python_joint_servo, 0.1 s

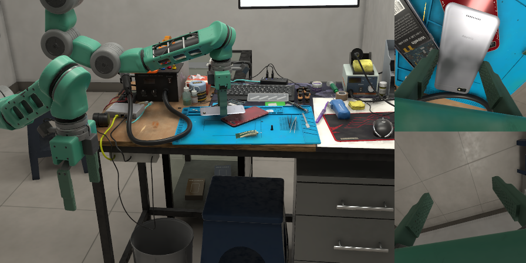R joints 28 -40 92 66 106 164 77, 350 -424 142, 0 0 -100, 0 100 0, 104. L joints 6 -11 65 53 52 -137 64, 492 285 46, 0 0 -100, 31 -95 0, 70. Torso joints 201. Base. Camera 859 -1281 707, -25 87 -42, 96 26 -5
right.servo_j([0.493, -0.695, 1.608, 1.148, 1.846, 2.861, 1.353])
right.gripper.move(0.104)
left.servo_j([0.100, -0.184, 1.138, 0.918, 0.902, -2.390, 1.114])
left.gripper.move(0.070)
torso.move(0.201)
base.move(0.000, 0.000, 0.000)

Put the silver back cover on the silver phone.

right.servo_j([0.493, -0.694, 1.607, 1.147, 1.846, 2.861, 1.353])
left.servo_j([0.182, -0.201, 1.165, 0.890, 0.878, -2.355, 1.290])
left.gripper.move(0.064)
